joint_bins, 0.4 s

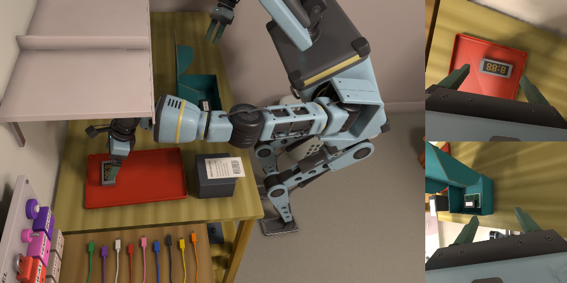R joints 147 77 -86 138 -77 68 -121, 416 -222 166, 39 45 -81, 19 -89 -41, 80. L joints 131 18 -94 32 -92 74 -161, 786 284 73, 35 2 -94, 8 -100 1, 110. Torso joints 278. Base. Camera 647 980 936, -16 -65 -74, -99 14 9

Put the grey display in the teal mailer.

128 128 128 128 128 128 128 185 121 123 129 117 128 121 121 255 128 128 128 128
